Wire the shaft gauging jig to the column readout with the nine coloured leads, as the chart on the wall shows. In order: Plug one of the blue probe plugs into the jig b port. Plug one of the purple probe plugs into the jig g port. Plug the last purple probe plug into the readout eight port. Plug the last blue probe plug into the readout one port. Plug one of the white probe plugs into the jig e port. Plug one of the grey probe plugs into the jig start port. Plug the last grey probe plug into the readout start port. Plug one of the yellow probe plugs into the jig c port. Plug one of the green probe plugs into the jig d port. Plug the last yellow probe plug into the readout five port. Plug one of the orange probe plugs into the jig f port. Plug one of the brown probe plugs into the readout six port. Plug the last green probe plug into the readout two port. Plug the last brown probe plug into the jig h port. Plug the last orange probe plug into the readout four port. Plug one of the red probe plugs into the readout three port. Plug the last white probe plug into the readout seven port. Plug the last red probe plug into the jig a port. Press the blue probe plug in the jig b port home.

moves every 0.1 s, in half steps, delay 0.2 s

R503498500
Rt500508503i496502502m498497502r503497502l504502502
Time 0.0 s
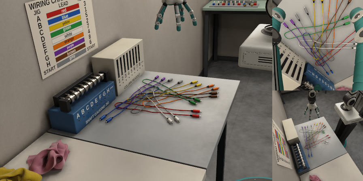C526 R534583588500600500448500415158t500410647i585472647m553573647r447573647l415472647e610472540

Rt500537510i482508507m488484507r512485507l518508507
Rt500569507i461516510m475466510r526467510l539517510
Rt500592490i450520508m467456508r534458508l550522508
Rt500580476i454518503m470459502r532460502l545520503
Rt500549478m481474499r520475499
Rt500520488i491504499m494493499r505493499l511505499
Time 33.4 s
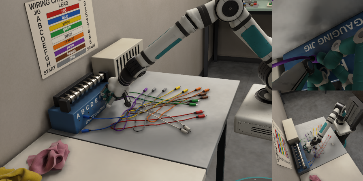C526 R452655553441573535433432528018t500528600i526492608m510496635r488498636l474491608e576556530

R500498500
R515498494
R517498491
hold
hold
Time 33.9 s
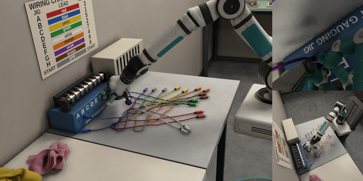C526 R453655552438573530434431531017t500528600i526492608m510501638r488502639l474491608e578554530

Rm486501495r516500494
R503496500m504507500r497507500
Rm503508500r498508500
Rm503508500r499509500
Rm504507500r498509500
Rm506510503r495509501
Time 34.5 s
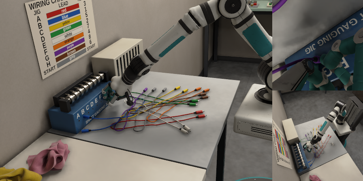C526 R454654552438573530435431531023t500528600i526492608m512508639r486509640l474491608e579554530

Rm504509506r496508504
R504498501m500505504r500503504
Rm498502503r505500502
Rm496502503r508499502
Rm495501502r508500501
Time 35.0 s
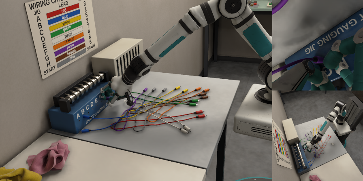C526 R454655551438572530435431531034t500528600i526492608m516517643r483517643l474491608e579554530

Rm496502503r505501502
Rm498505503r498504503
R502498501m503507503r492506503
R506490499m507508502r486507503
R510480497m509506500r486503501
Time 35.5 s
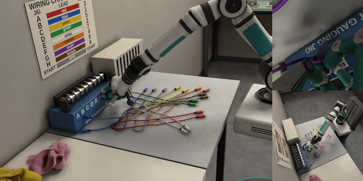C526 R454654551438572530435431531030t500528600i526492608m512518646r490518645l474491608e579554530

R514464495m509503499r488503499
R516458495m508502498r496501498
R512470497m499498499r506499499
Rm495498501r510499501
Rm493497501r509498501
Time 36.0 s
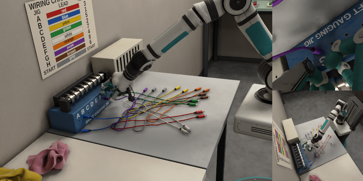C526 R457647550438572530435431531045t500528600i526492608m522522645r475521645l474491608e584550529

Rm495498501r506498501
hold
R513486500498506499500
R527472501498514496500
R538470509496530495500
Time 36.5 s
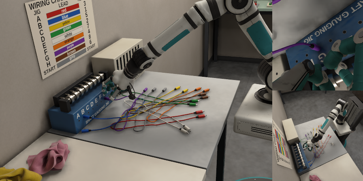C526 R457647550438573530435431532036t500528600i526492608m515520647r485520647l474491608e585550529

R543482520496548495500
R544492531495558494500
R544498538495560494500
R543504543494560495500
R543508546494560495500
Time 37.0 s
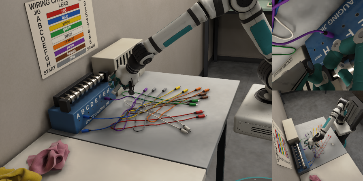C526 R468642556457577547448436557035t500528600i526492608m515520646r486519647l474491608e586549527

R544510548495558496500
R542512550494558498500
R543516553494560498500
R542518554493558500500
R539522555493558500500
